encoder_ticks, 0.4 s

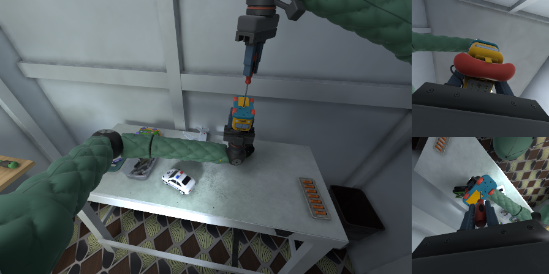R joints 101 31 -70 112 108 -109 29, 628 -30 542, 1 1 -100, -83 55 0, 22. L joints 68 27 -94 105 -114 -98 99, 651 -27 394, -1 0 100, -1 100 0, 57. Torso joints 670. Base. Head 9 39. Camera 150 14 690, 76 13 -64, 16 -99 0
3201,2403,1250,3317,3280,805,2373,22,2818,2353,977,3245,746,930,3172,57,670,0,0,2048,2155,2492

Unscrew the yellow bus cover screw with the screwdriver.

3150,2386,1306,3316,3253,760,1789,0,2819,2354,979,3250,753,934,3170,47,670,0,0,2048,2155,2491
